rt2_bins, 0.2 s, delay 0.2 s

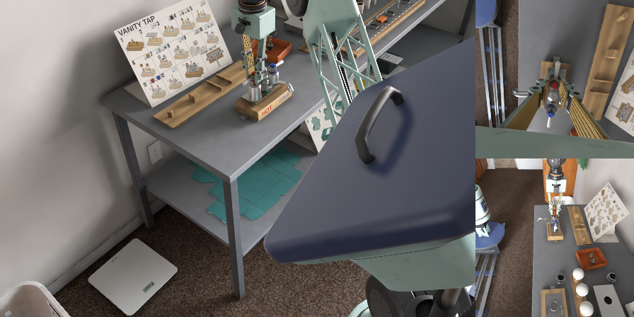R 844 -510 955, 0 0 -100, 100 -2 0, 27. Base. Camera -39 521 1842, 50 -52 -69, -75 -66 -5

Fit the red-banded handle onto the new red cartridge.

0 128 128 125 128 128 128 224 128 128 128
